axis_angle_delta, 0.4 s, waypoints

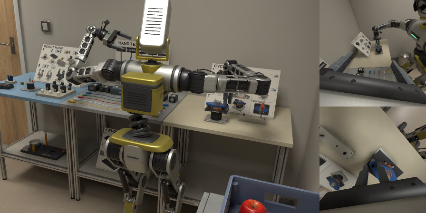R 407 -317 118, -1 -2 -100, -84 55 0, 26. L 340 291 404, 19 -94 -28, -90 -6 -43, 110. Base. Camera -1310 -551 704, 88 33 -35, 36 -93 3

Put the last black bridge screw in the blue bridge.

right position: 0.9 -1.3 2.4; rotation: 0.02 -0.01 1.00 31.9; gripper: 2.9
left position: 0.0 0.0 0.0
